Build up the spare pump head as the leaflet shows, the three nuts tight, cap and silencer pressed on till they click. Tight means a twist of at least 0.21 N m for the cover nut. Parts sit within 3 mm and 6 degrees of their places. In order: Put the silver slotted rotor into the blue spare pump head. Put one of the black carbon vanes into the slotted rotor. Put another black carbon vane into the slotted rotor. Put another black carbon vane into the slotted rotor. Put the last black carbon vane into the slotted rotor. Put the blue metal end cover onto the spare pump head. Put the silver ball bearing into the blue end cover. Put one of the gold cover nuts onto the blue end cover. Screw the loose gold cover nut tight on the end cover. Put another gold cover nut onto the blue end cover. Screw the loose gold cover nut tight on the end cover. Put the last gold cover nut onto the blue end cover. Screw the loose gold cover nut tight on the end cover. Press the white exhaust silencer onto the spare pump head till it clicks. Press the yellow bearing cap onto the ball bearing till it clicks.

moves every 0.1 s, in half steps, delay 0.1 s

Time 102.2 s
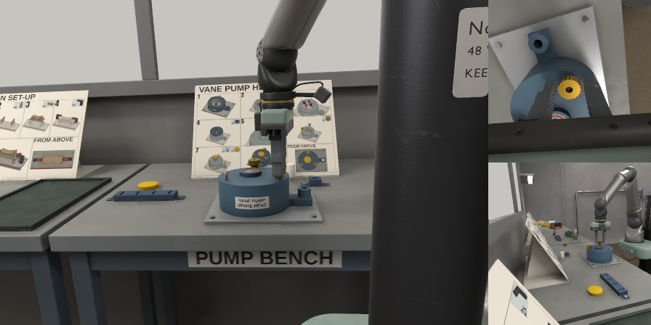C513 R517547418500600500496500400035e546441347

R500500500500382500500
R500500500500384500500
R500500500500384500500
R500500500500384500500e523504512
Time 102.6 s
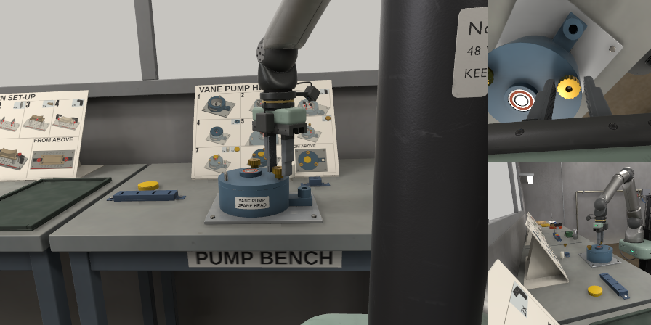C513 R517547418500600500575500434035e550441349

R500502500500384500500
R500500500500384500500
R498500499500384500500
R500500500500384500500
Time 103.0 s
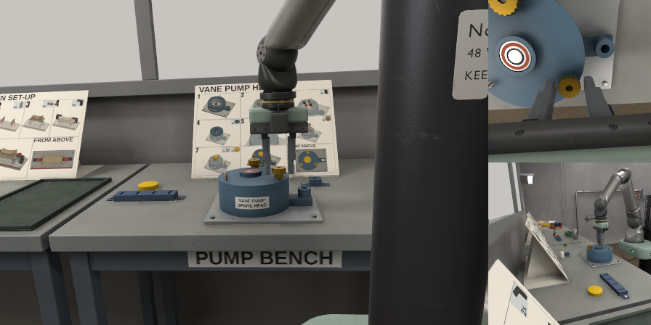C513 R517547418500600500599500517035e555442351

R502500501501384498500
R500500500501384498500
R500500500500384500500
R500500500500384500500
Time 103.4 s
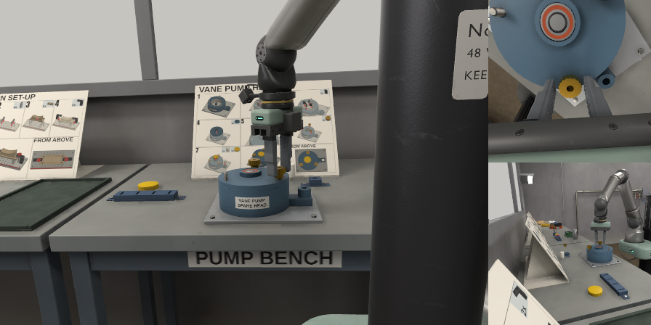C513 R517547418500600500549500587035e559442353

R500500500500384500500
R500500500500384500500e532508518
R500500500500384500500
R500502500500384500500
